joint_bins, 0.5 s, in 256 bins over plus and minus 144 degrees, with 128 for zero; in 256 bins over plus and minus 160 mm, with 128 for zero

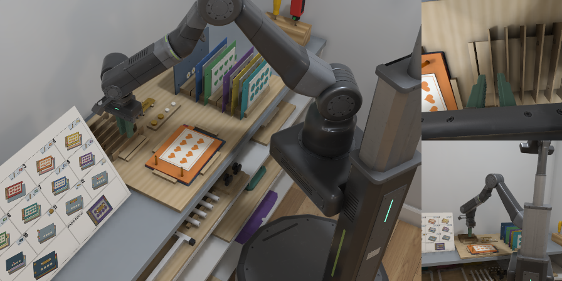R joints -64 54 70 1 57 -56, 376 501 880, -1 0 -100, 87 49 -1, 17. Torso joints 474. Base. Camera -764 841 1961, 63 -35 -69, -49 -87 -1

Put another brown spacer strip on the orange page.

128 128 128 128 128 128 40 128 128 128 128
